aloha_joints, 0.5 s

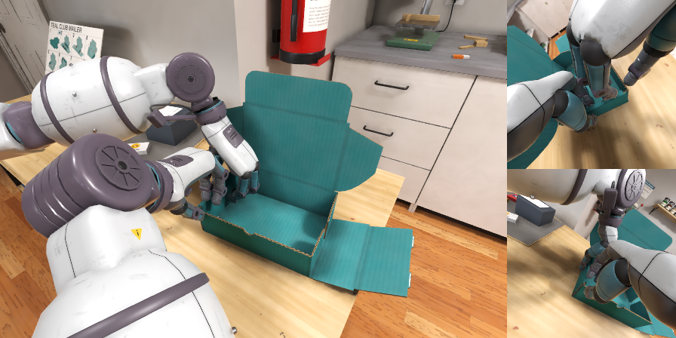R joints 31 14 -47 126 -19 -87 46, 555 45 89, 25 2 -97, 97 1 25, 18, tips 21 39 153, 30 78 154, 6 78 154. L joints 62 30 -52 96 63 -82 -38, 647 56 38, -1 25 -97, -6 97 25, 5, tips 21 -46 152, 30 -70 152, 6 -72 153. Torso joints 501. Base. Camera 298 -211 441, 68 39 -62, 47 -88 -3
[1.079, 0.517, -0.912, 1.675, 1.105, -1.440, -0.659, 0.04, 0.021, -0.046, 0.152, 0.030, -0.070, 0.152, 0.006, -0.072, 0.153, 0.546, 0.250, -0.814, 2.196, -0.330, -1.520, 0.802, 0.16, 0.021, 0.039, 0.153, 0.030, 0.078, 0.154, 0.006, 0.078, 0.154, 0.501, 0.000, 0.000, 0.000]

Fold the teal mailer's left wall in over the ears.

[1.079, 0.515, -0.915, 1.660, 1.104, -1.438, -0.668, 0.00, 0.024, -0.069, 0.144, 0.030, -0.057, 0.147, 0.006, -0.067, 0.151, 0.475, 0.316, -0.899, 2.160, -0.615, -1.290, 0.954, 0.08, 0.022, 0.046, 0.152, 0.030, 0.076, 0.153, 0.006, 0.076, 0.153, 0.499, 0.000, 0.000, 0.000]
